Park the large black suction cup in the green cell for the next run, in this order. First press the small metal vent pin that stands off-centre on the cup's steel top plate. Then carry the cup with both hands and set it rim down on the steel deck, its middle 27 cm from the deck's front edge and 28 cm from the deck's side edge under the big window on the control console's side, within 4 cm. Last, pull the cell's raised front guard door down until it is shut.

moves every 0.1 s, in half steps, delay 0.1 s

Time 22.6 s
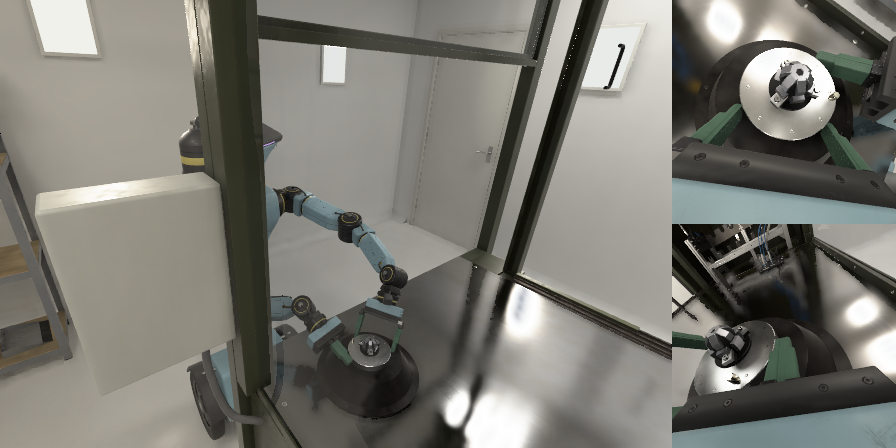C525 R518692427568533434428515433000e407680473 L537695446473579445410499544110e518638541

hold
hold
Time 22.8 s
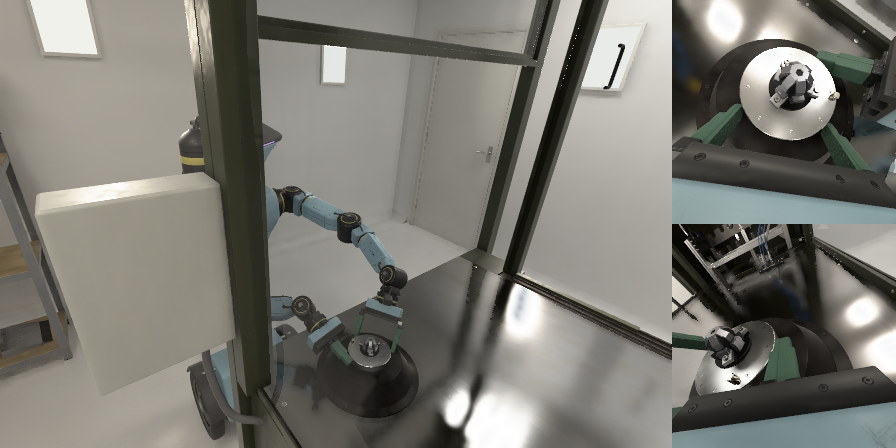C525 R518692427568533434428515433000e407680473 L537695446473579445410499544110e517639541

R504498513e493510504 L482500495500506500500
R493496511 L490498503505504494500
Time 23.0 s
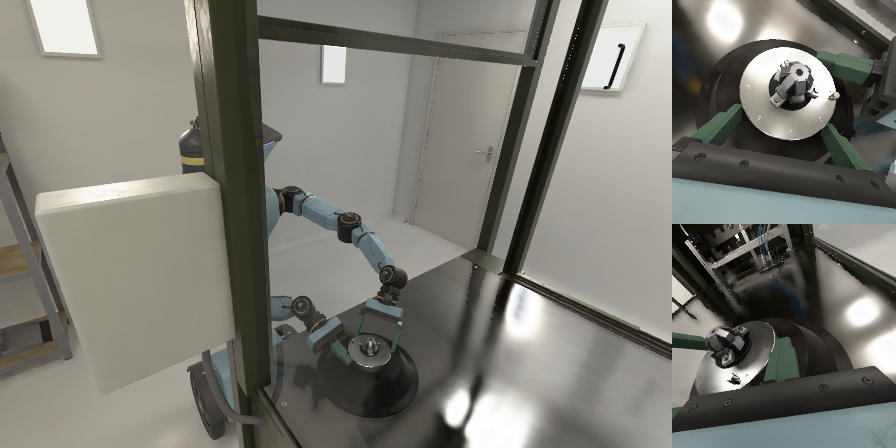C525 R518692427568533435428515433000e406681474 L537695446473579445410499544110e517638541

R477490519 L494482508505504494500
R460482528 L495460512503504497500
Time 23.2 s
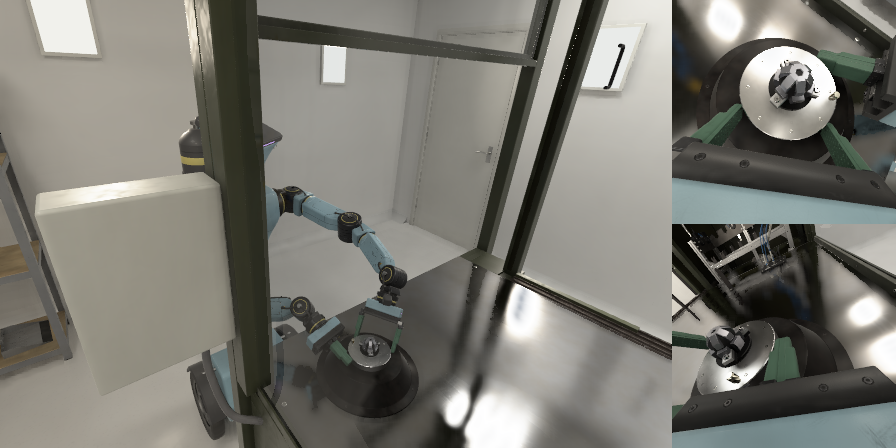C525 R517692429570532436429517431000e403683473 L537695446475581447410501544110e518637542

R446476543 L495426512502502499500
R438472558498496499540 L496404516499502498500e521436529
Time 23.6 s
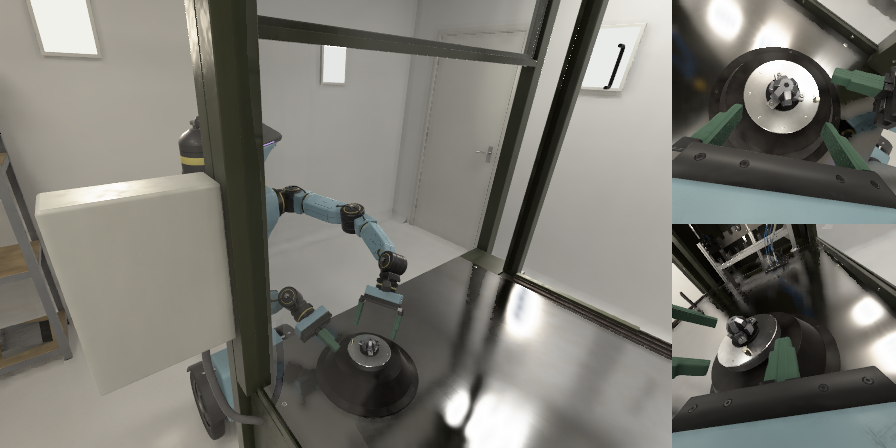C525 R506686440573531439432517428005e391690472 L536678449475581447411502546110e524625550

R454498583489466491540 L515410556476510490500
R452502583486464489540 L515410556476510488500
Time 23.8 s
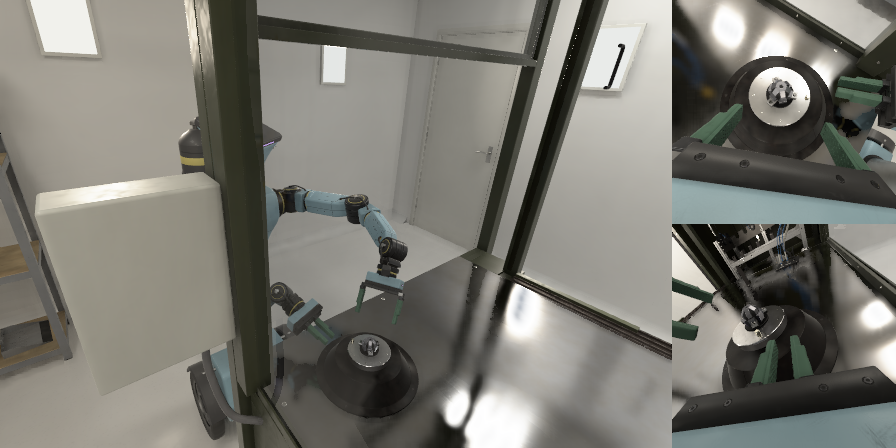C525 R500686448580527447441516421034e382693471 L537668455476577441413510548110e529620561

R450504584487464491540 L514410554477510486500
R448502586489464491540 L517412556477508486500
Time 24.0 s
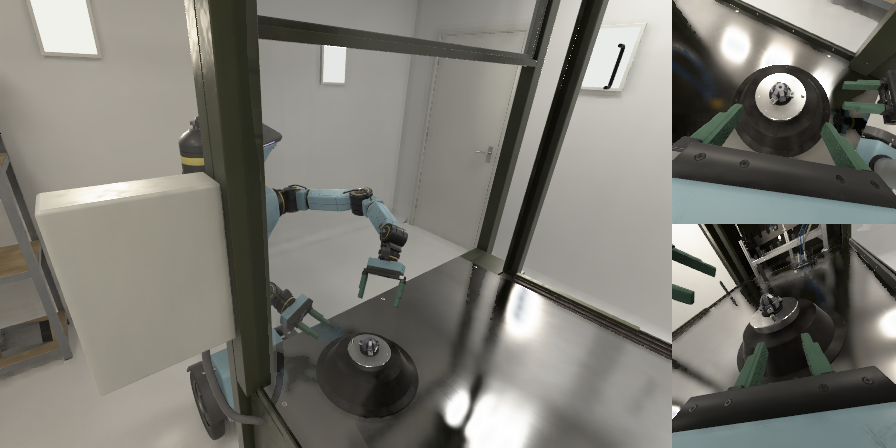C525 R496686455586523454450514414055e377694470 L539661460477574436415516550110e531618566

R445500589489464491540 L515412558477506486500
R445500587487464491500 L515412558478504483500
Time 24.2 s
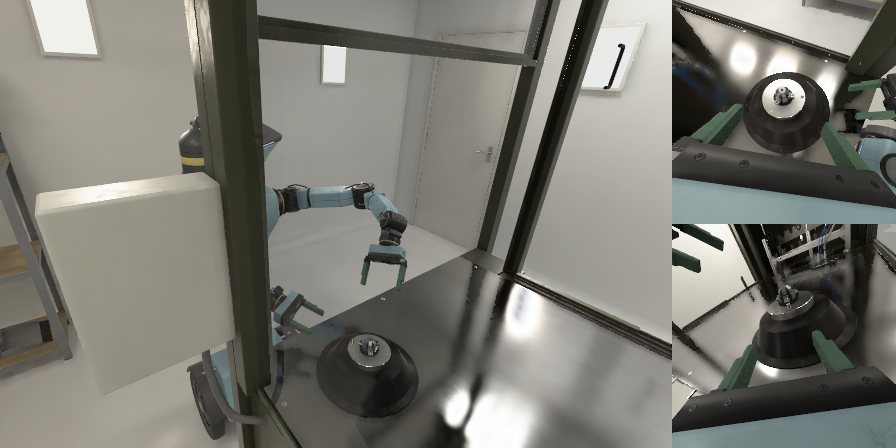C525 R491686464592518465462512408084e369695469 L540651466479569431418526550110e533616576

R444500585487462491500e425494495 L515410556478504482500e502480579
R443500584489464491500 L515410556478504482500e498482576
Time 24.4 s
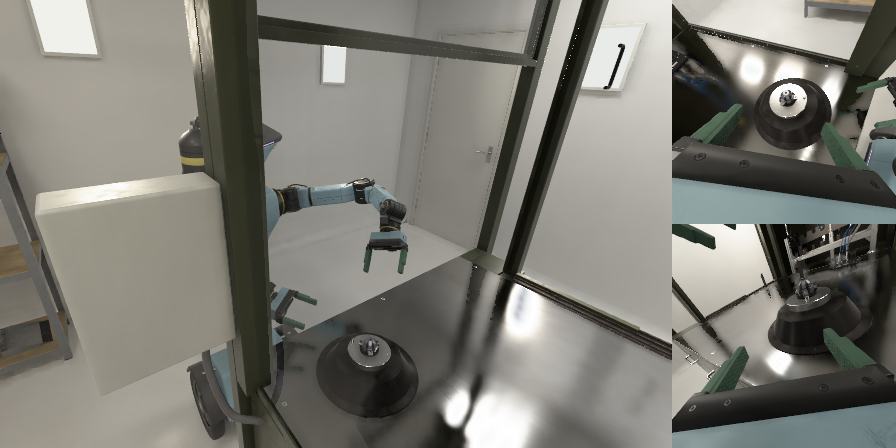C525 R485686474596514477475509404110e361694468 L542641472483564425420535549110e534614585

R451502573491468492500 L515410556477502480500
R460502556492474494500 L515412556477500480497
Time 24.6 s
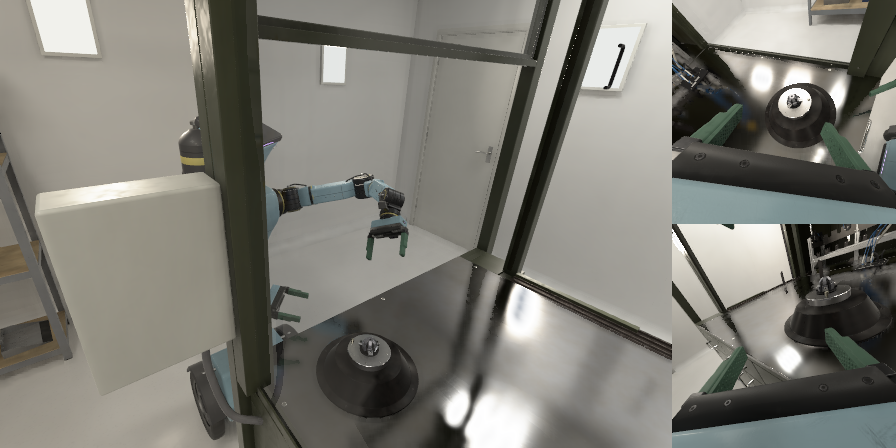C525 R477686485599509492492505400110e350693468 L544628480487557419425548545110e534612597

R472502538493482496500 L515410556477498480500
R481502527494488495460 L515410558479496479492
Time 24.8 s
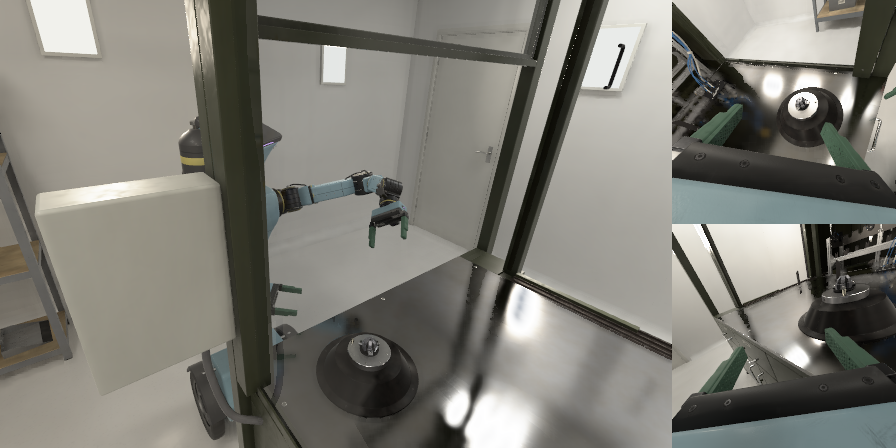C525 R473686491600507500500502400110e347692467 L546618486492550414429558540107e533612605

R489502514497492497460 L515408558479496477500
R495502504500496500460 L515408556479496477492
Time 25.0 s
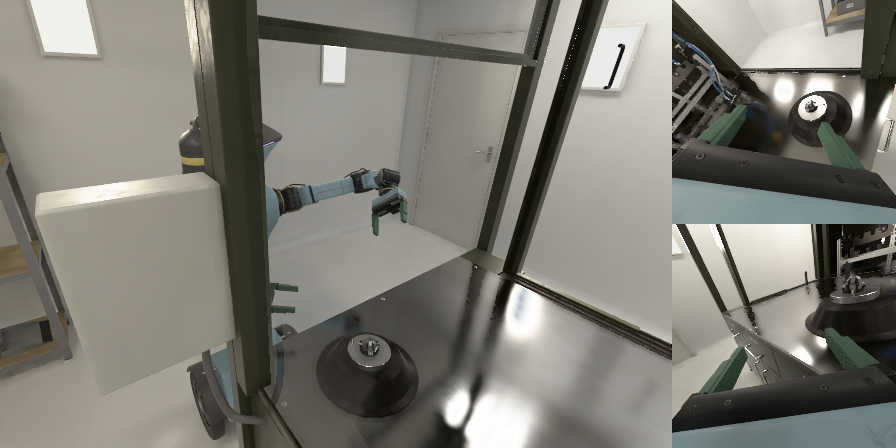C525 R471687493600505504504500400095e345692467 L548608493498544410434567534099e532612611

R500500500500500500460 L515408556479494477500
R502500499500500500460 L515408556479494477492
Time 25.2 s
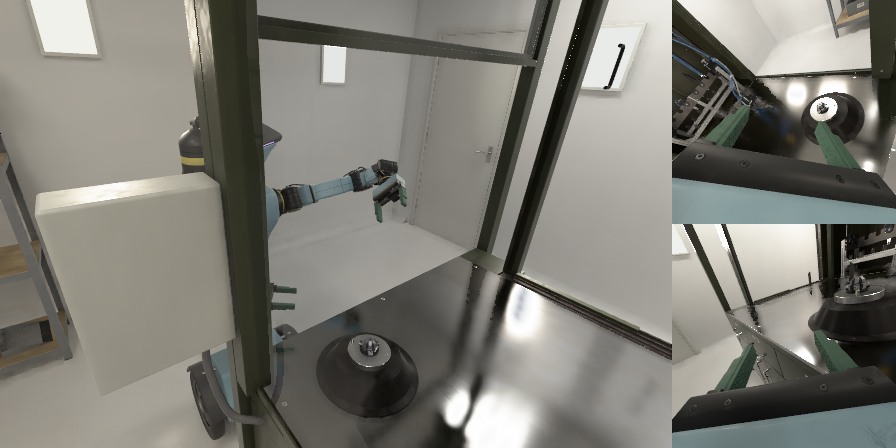C525 R471687493600505505505500400074e345691467 L549601497501538407438573529091e531613613

R500500500500500500460 L515408558481492477500e486496538
R499500498500500500460 L515408558481492477492
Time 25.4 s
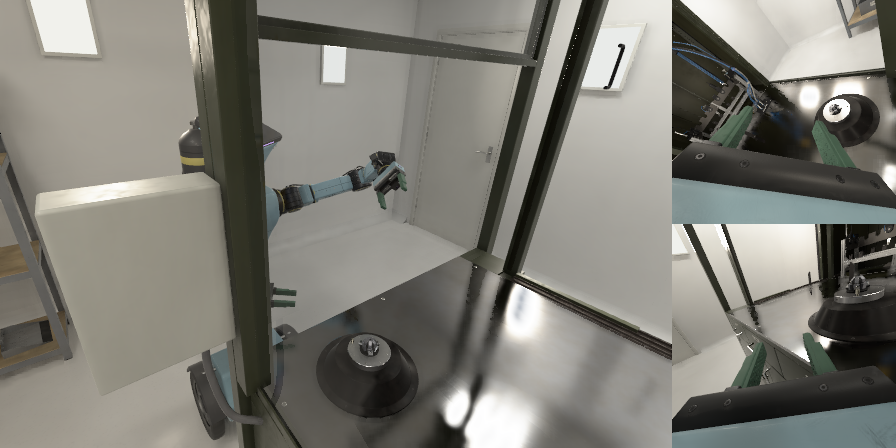C525 R471687493600505505505500400038e345691467 L551588506508528404446582519083e529613619

R500500500500500500469 L513406559480492475500
L515408558480490475492
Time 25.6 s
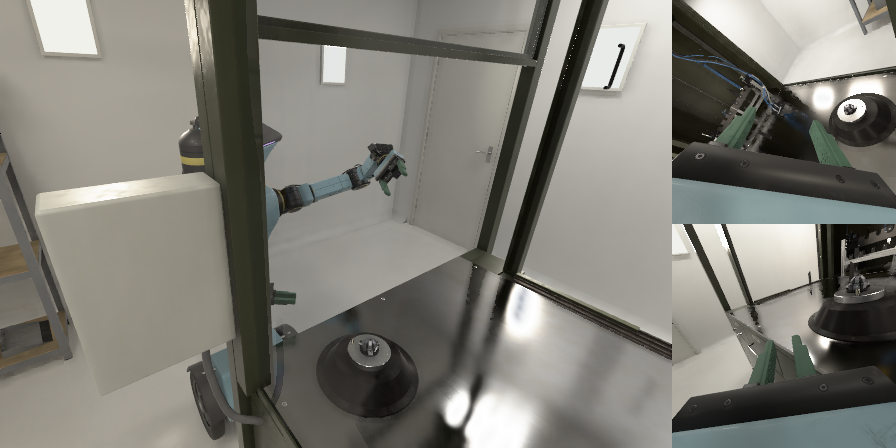C525 R471687493600505505505500400016e345691467 L552580510512522403451586513075e528612621

L515406558480488475500
L513404559480488475491
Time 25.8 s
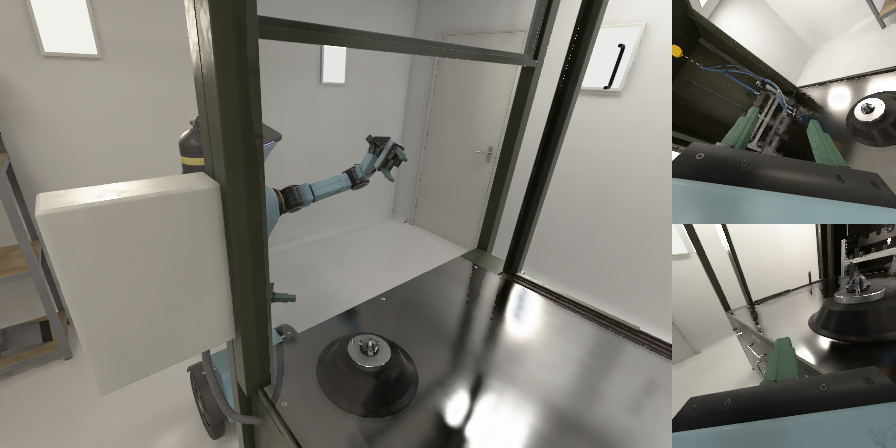C525 R471687493600505505505500400000e345691467 L554567519519511402462592503067e527612624

L513406557482488474500
L513406559482486474494
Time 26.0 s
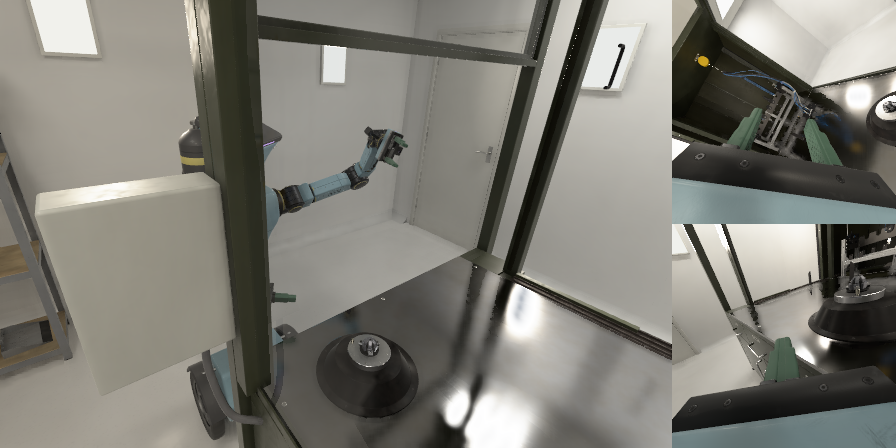C525 R471687493600505505505500400000e345691467 L555559523523504403469595496058e527612625

L513406559482486474500
L511404559480486475500e492484507
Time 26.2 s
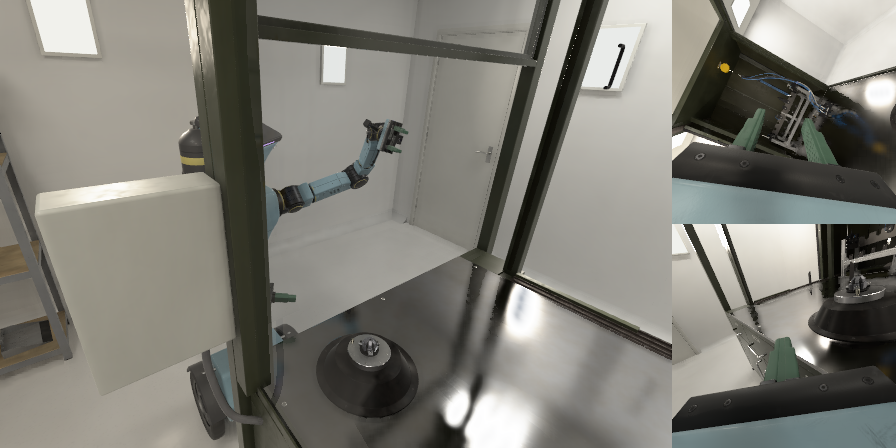C525 R471687493600505505505500400000e345691467 L557547532529492405481597486052e526610625

L511404559480486475500e492478502
L512404561482486474500e493478498
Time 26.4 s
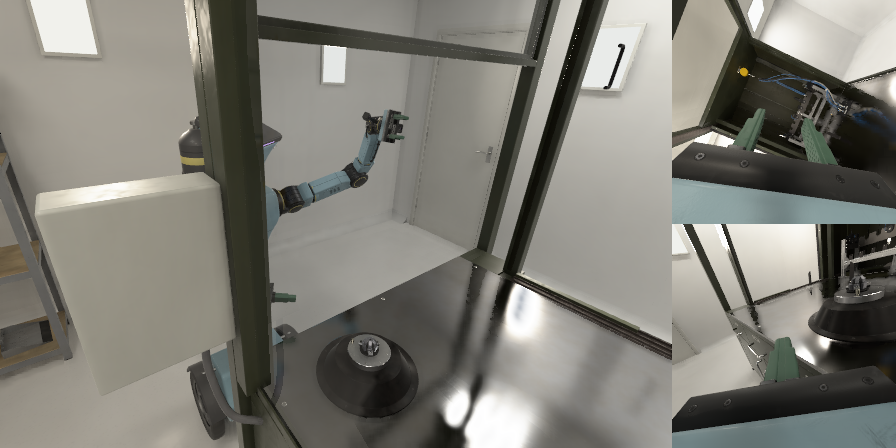C525 R471687493600505505505500400000e345691467 L558536538533482407491597478052e525608626

L514406561482486476500
L512404561480486475500
